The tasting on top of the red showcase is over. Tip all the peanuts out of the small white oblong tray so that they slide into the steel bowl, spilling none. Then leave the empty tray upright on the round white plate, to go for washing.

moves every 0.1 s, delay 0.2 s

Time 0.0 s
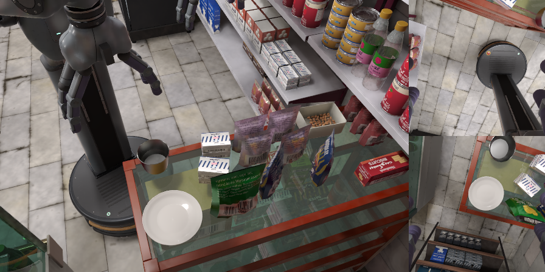C551 R457614367500600500582500558151t522413676i522587676m478587676r478413676e355566388 L507619460500600500418500442151t522588676i522412676m478412676r478588676e504570565

hold
L501500500
L504500501499499500500
L509500502499497499500
L516501503498494499500
L523501504497492499500
L529503506496490499500
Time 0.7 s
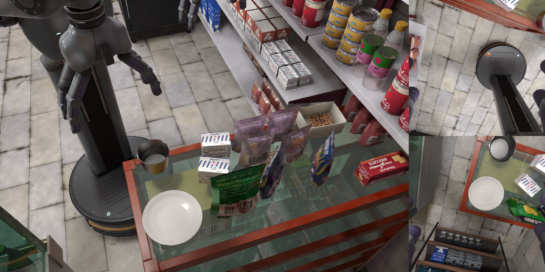C551 R457614367500600500582500558151t522413676i522587676m478587676r478413676e355566388 L509619460500600499420500441151t522588676i522412676m478412676r478588676e504571565

L534504507495488498500
L539507508495486498500
L543509510495485498500
L545513512495484499500
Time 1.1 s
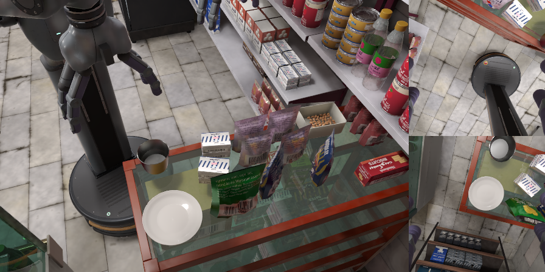C551 R457614367500600500582500558151t522413676i522587676m478587676r478413676e355566388 L524620463503600492432497427151t522588676i522412676m478412676r478588676e506580571

L547518512496483499500
L549523512496482499500e508529506
L548527512496482499500e509534504
L547533510497482499500e510535500
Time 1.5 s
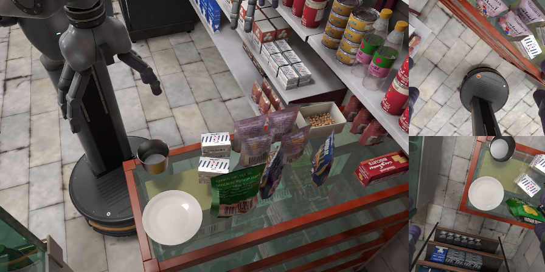C551 R457614367500600500582500558151t522413676i522587676m478587676r478413676e354566388 L545627468507599486452491413151t522588676i522412676m478412676r478588676e509593575

L545538508499482499500e510535497
L541542504499482499500e511536493
L537545500500483499500e511535490
L534546496501484499500e511532486
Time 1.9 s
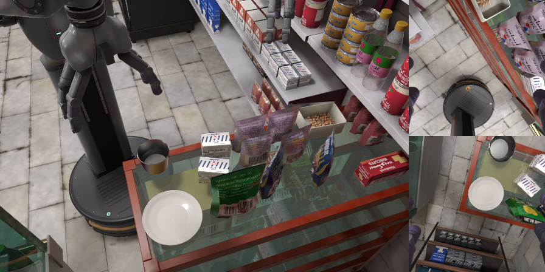C551 R457614367500600500582500558151t522413676i522587676m478587676r478413676e355566388 L563640472510598484475487404151t522588676i522412676m478412676r478588676e513605575

L529549492502486499500e511532483
L525548487502487498500e510529480
L521545482503488497500e510524476
L517542479504490496500e509522474
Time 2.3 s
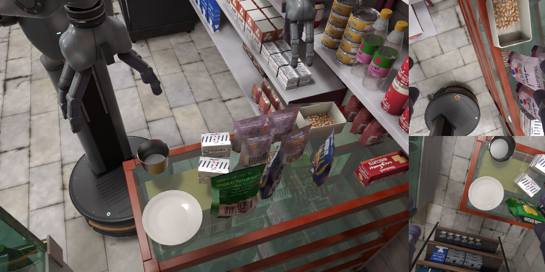C551 R457614367500600500582500558151t522413676i522587676m478587676r478413676e354566388 L578661471513598488498488401151t522588676i522412676m478412676r478588676e518620568

L513538477504492495500e508520473
L511534475504493495500e507517472
L509529474504494494500e506513472
L507524474504495493500e505510473
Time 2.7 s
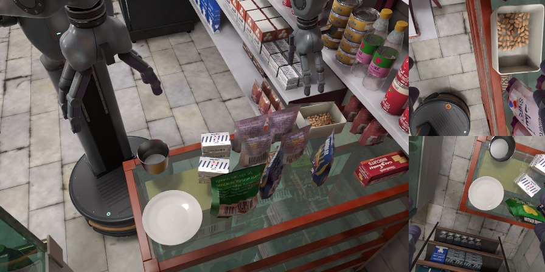C551 R457614367500600500582500558151t522413676i522587676m478587676r478413676e355566388 L587682462519598497515494401151t522588676i522412676m478412676r478588676e523633553

L506520475503496493500e504509474
L505515477503496493500e503506476
L504511479503497493500e503503477
L503508481502498494500e502502481
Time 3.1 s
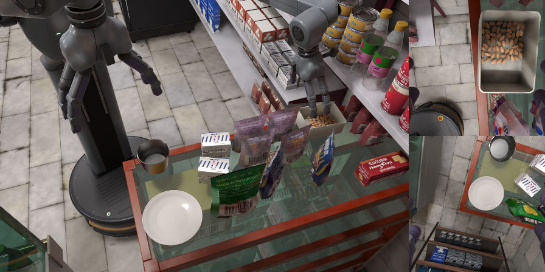C551 R457614367500600500582500558151t522413676i522587676m478587676r478413676e355566388 L591692452526596503521498402151t522588676i522412676m478412676r478588676e525636544

L503505484502499495500e501502484
L502503488502499495500e501500488
L501502491501499496500
L501501494
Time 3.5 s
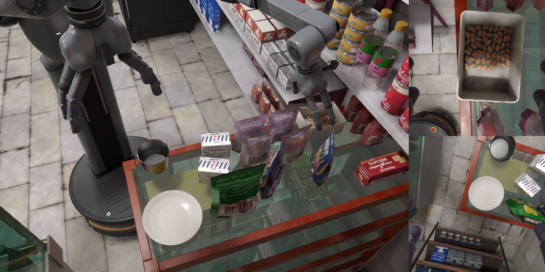C551 R457614367500600500582500558151t522413676i522587676m478587676r478413676e355566388 L593696443535593509525500403151t522588676i522412676m478412676r478588676e526637533

L500500498500500499500
hold
hold
hold
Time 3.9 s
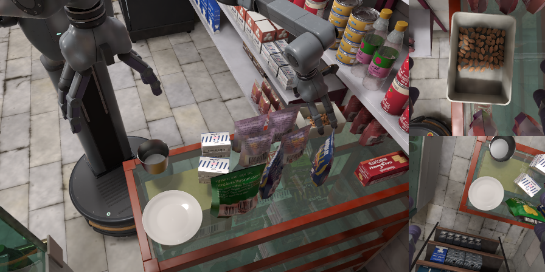C551 R457614367500600500582500558151t522413676i522587676m478587676r478413676e355566388 L594696441537592510526500403151t522588676i522412676m478412676r478588676e526637531

L501501500t500499500i500501500m500501500r500499500
L505507500t500491500i500509500m500509500r500491500
L509514499t500488500i500512500m500512500r500488500
L512521500500501500500t500489500i500511500m500511500r500489500
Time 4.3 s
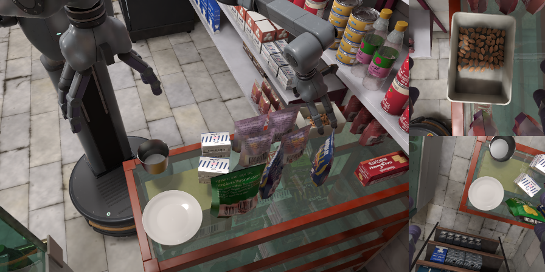C551 R457614367500600500582500558151t522413676i522587676m478587676r478413676e355566388 L594696441538592510526500403151t522587676i522413676m478413676r478587676e526638531

L514524501t500492500i500511500m500511500r500489500
L513521502t500495500i500511500m500511500r500489500
L510516502t500495500i500504500m500504500r500496500
L507512501t500494500i500504500m500504500r500496500
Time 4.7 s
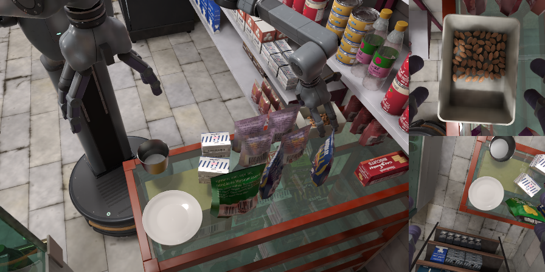C551 R457614367500600500582500558151t522413676i522587676m478587676r478413676e355566388 L600706441537592510525501403125t522573676i522428676m478428676r478572676e526640528

L505509501t500503500i500503500m500503500r500497500
Lt500498501i500513501m500513501r500487501
L500501501t500497500i500502500m500502500r500498500
Lt500496500i500502500m500502500r500498500
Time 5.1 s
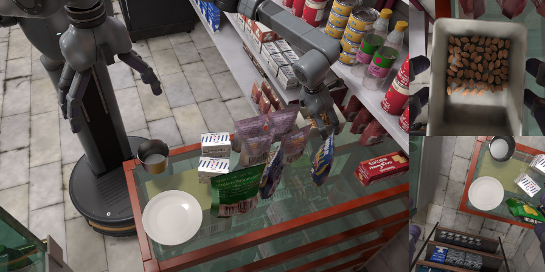C551 R457614367500600500582500558151t522413676i522587676m478587676r478413676e355566388 L603711442538592510525500403116t522568676i522433676m478433676r478567676e525641527

Lt500491500i500509500m500509500r500491500
Lt500495499i500507499m500507499r500493499
Lt500489499i500503499m500503499r500497499
Lt500500499i500502500m500503500r500497500
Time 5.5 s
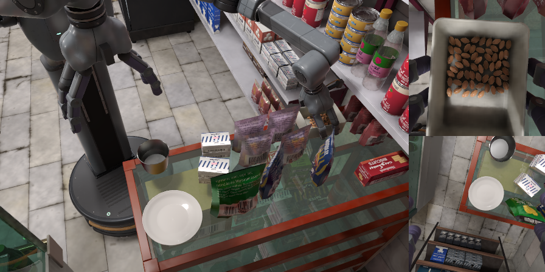C551 R457614367500600500582500558151t522413676i522587676m478587676r478413676e355566388 L603711442538592510525500403106t522565677i522440676m478440676r478560676e525642527

Lt500494500i500514500m500514500r500486500
L500499500t500488500i500525498m500526498r500476498
Lt500483500i500527497m500528497r500473498
Lm500526498r500472498
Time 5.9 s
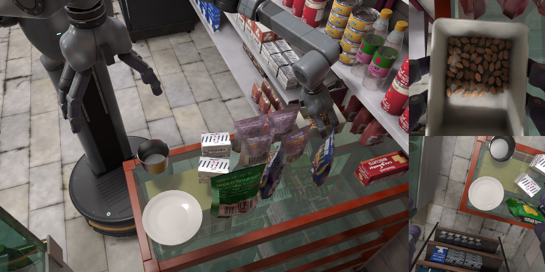C551 R457614367500600500582500558151t522413676i522587676m478587676r478413676e355566388 L603711442538592510525500403097t522560676i522444676m478443676r478558676e525642527

Li500524498m500525498
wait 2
R497499499 L497493507
R494497498 L493485514
R489495496 L489477521
R485493495 L485472524
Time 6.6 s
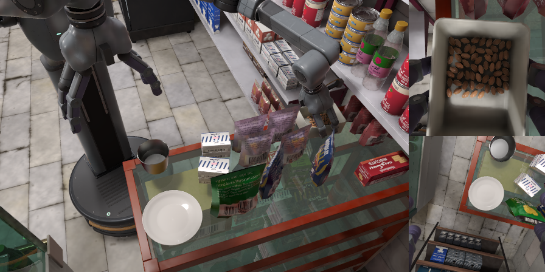C551 R456614366500600500582500558151t522413676i522587676m478587676r478413676e354566388 L602709444538592510525500403094t522559676i522446676m478444676r478558676e525640532

R481492492 L481471525
R478491490 L478473523
R476490488 L475474521
R476490488 L470474518
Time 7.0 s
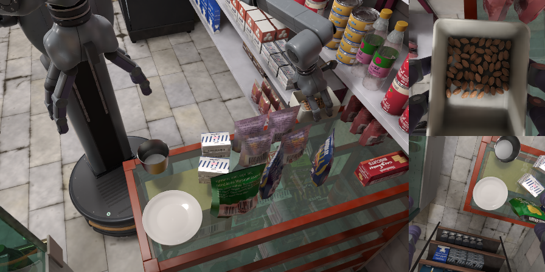C551 R450611363500600500582500558151t522413676i522587676m478587676r478413676e347566388 L595698454538592509525499403094t522559676i522446676m478444676r478558676e525634546

R476490488 L465475512
R475490489 L460475506
R476490489 L455478498501501501500
R478491489e486498502 L451481491501503501500
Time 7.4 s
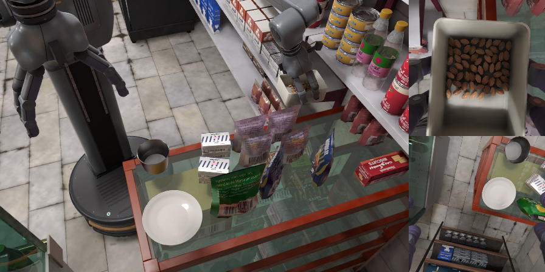C551 R441607358500600500582500558151t522413676i522587676m478587676r478413676e341567387 L583688460539592509525499403094t522559676i522446676m478444676r478558676e523629554

R482492490e489497503 L450486486500505501500
R485494492 L450489484500506501500
R489495495 L450489483501506501500
R493496497 L451486482500507501500
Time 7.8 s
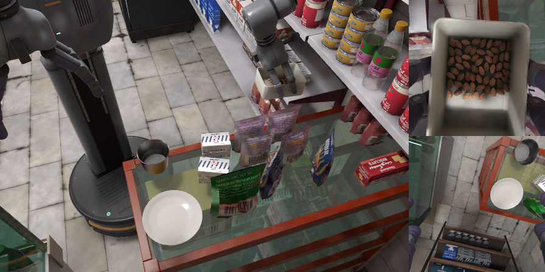C551 R431603354500600500582500558151t522413676i522587676m478587676r478413676e335567388 L562679457539592508520499402094t522559676i522446676m478444676r478558676e522627557

L451486481500508501500
L452486480500508501500
L453486480499507502500
L453488480497507504500
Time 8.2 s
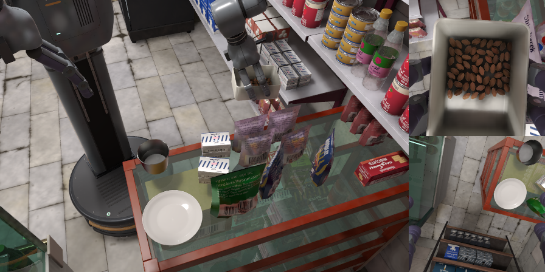C551 R428601352500600500582500558151t522413676i522587676m478587676r478413676e333567388 L538673448539592503508500400094t522559676i522446676m478444676r478558676e525630549

L452491479496508506500
L452493479495508507500
L453496479494508509500
L454498478494509510500e501507484
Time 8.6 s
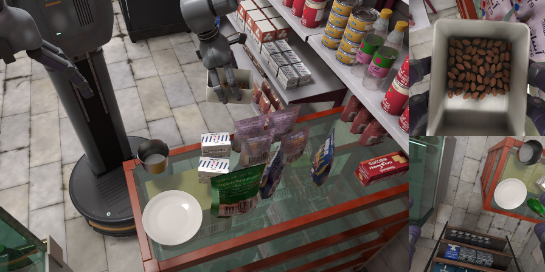C551 R428601352500600500582500558151t522413676i522587676m478587676r478413676e333567388 L516669438533594494496495400094t522559676i522446676m478444676r478558676e526634538

L455500477494509511500
L454502476494509511500
L454503476494509512500
L455502475494508513500
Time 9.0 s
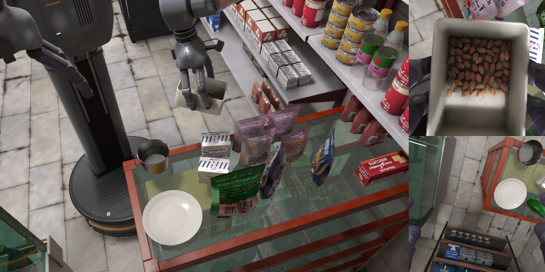C551 R428601352500600500582500558151t522413676i522587676m478587676r478413676e333567388 L495668427517597482485484402094t522559676i522446676m478444676r478558676e526638529

L456501475494508513500
L456502475494509513500
L455503475495509513500
L455505476495509514500
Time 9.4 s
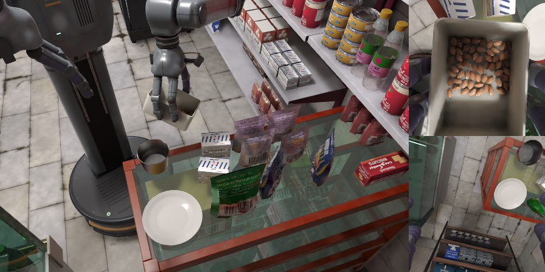C551 R428601352500600500582500558151t522413676i522587676m478587676r478413676e333567388 L477669417499596474477474406094t522559676i522446676m478444676r478558676e525643522

L456510478496509515500
L458514480496508514500
L465516484497507513500
L473516489497506511500
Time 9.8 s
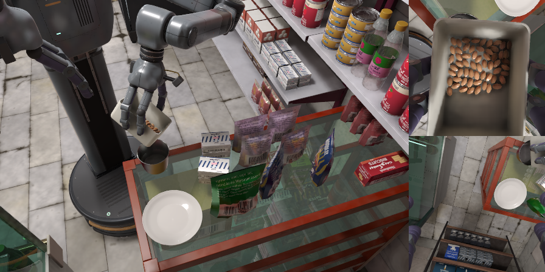C551 R428601352500600500582500558151t522413676i522587676m478587676r478413676e333567388 L454672405473591469471461413094t522559676i522446676m478444676r478558676e519654510

L481514493498504508500
L488511497499502505500
L494505499499501503500
hold
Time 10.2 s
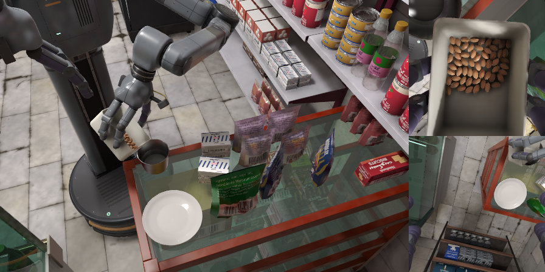C551 R428601352500600500582500558151t522413676i522587676m478587676r478413676e333567388 L442678400458585469470455416094t522559676i522446676m478444676r478558676e516660509

hold
L500500500
hold
hold
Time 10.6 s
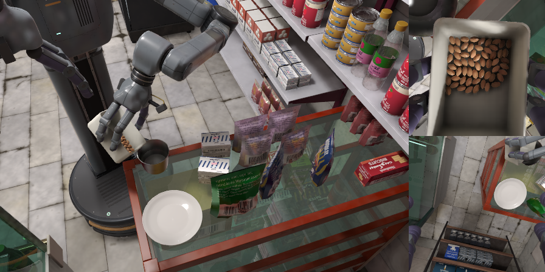C551 R428601352500600500582500558151t522413676i522587676m478587676r478413676e333567388 L441679400456584469470453417094t522559676i522446676m478444676r478558676e515661509

L502500499499498503500
L504500498498495508500
L507501498498493512500
L509501497497492514500
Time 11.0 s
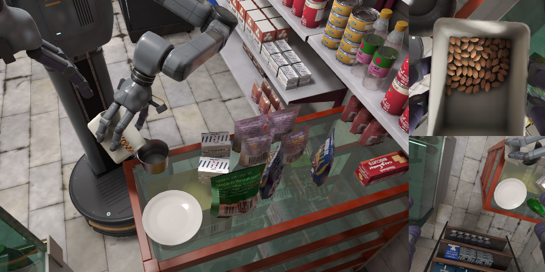C551 R427601352500600500582500558151t522413676i522587676m478587676r478413676e333567388 L442679399454582467474452416094t522559676i522446676m478444676r478558676e515662512

L509501497496491515500
L509501498496490515500
L509501499495491515500
L508501499494491514500
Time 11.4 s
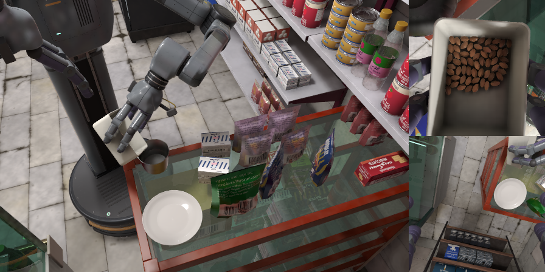C551 R428601352500600500582500558151t522413676i522587676m478587676r478413676e333567388 L445679397442569456496444417094t522559676i522446676m478444676r478558676e514667524

L508502499495491513500
L508501500495492512500
L508502501495493510500
L507502502494494509500
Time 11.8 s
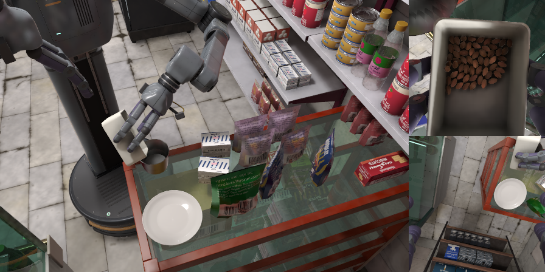C551 R428601352500600500582500558151t522413676i522587676m478587676r478413676e333567388 L448679397437554445517440422094t522559676i522446676m478444676r478557676e511670533

L506501502494494509500
L506501502495494509500
L506501502496495508500
L505502502496495507500
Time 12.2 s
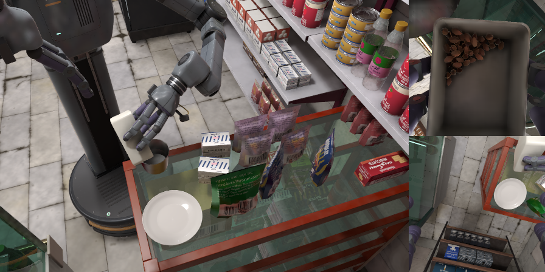C551 R428601352500600500582500558151t522413676i522587676m478587676r478413676e333567388 L452679397436538433535437431094t522559676i522446676m478444676r478557676e506674546

L504502501495495507500
L504502502495496507500
L504501502496496506500
L504501502496496506500
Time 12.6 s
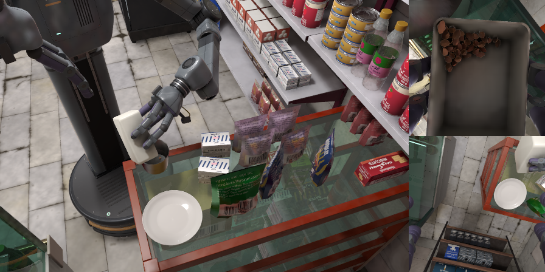C551 R428601352500600500582500558151t522413676i522587676m478587676r478413676e333567388 L454680397437528427546437437094t522559676i522446676m478444676r478557676e501677550

L503502503496496506500
L503502503496496506500
L503502503495496505500
L504502502495496505500
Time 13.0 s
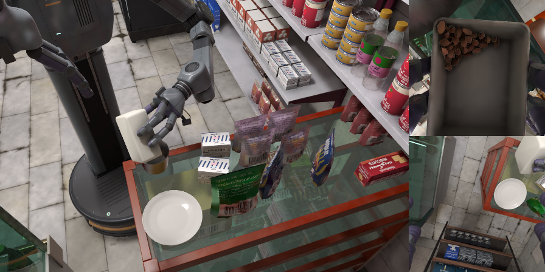C551 R428601352500600500582500558151t522413676i522587676m478587676r478413676e333567388 L456680398440517422555438444094t522559676i522446676m478444676r478557676e495681555

L503503502495496506500
L503503503495496506500
L503503503495496505500
L503502503495496505500
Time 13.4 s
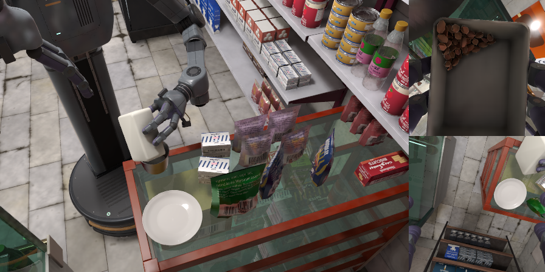C551 R428601352500600500582500558151t522413676i522587676m478587676r478413676e333567388 L458681399444506418563439452094t522559676i522446676m478444676r478557676e485687559

L503503503496496505500
L503503504495496505500
L502502504495496505500
L502501503495496505500
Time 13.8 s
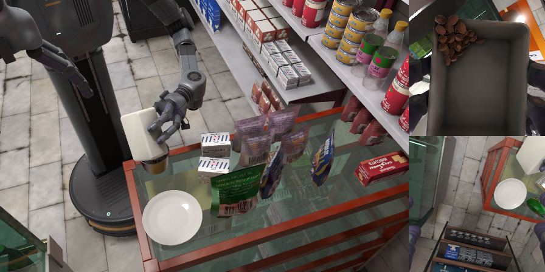C551 R428601352500600500582500558151t522413676i522587676m478587676r478413676e333567388 L459682401449496414571441460094t522559676i522446676m478444676r478557676e474692562

L503500503495496505500
L502500504494496505500
L502500504494497505500
L502500504495497505500
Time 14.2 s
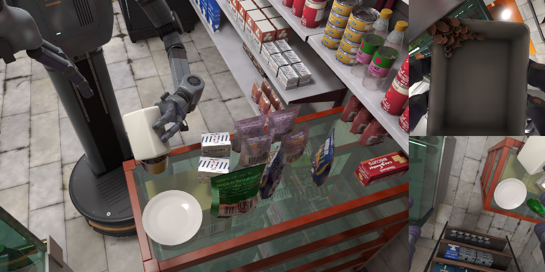C551 R428601352500600500582500558151t522413676i522587676m478587676r478413676e333567388 L461682402455484412578444471094t522559676i522446676m478444676r478557676e459696563

L502500504495496505500
L502501503494496505500
L502501503494497504500
L502500504494497504500
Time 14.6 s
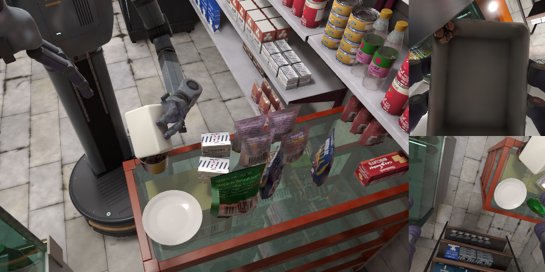C551 R428601352500600500582500558151t522413676i522587676m478587676r478413676e333567388 L462682404462474411583448480094t522559676i522446676m478444676r478557676e448699562

L502500504495497504500
L501501503496497503500
L501500501497498502500
L500499500499500501500
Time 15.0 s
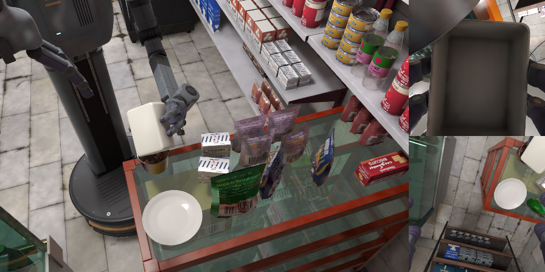C551 R428601352500600500582500558151t522413676i522587676m478587676r478413676e333567388 L463682406468464412587452488094t522559676i522446676m478444676r478557676e440700560

hold
hold
L500496499501501496500
L501491497503502492500
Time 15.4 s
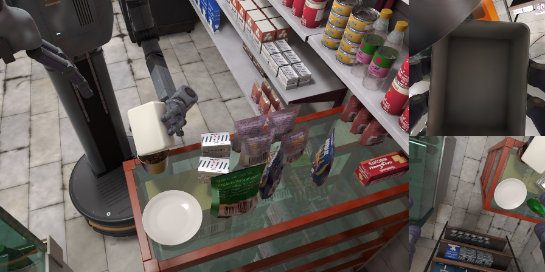C551 R428601352500600500582500558151t522413676i522587676m478587676r478413676e333567388 L464682406469463413587453489094t522559676i522446676m478444676r478557676e439700560

L503487494504503488500
L505486491506504485500
L506486487506505483500
L506490484506505483500
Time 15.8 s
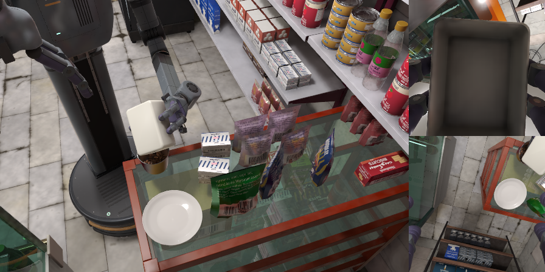C551 R427601352500600500582500558151t522413676i522587676m478587676r478413676e333567388 L464678404461472412580442483094t522559676i522446676m478444676r478557676e454698561

L506494483506505483500
L506495482507505483500
L506497482507504483500
L506499482506504483500
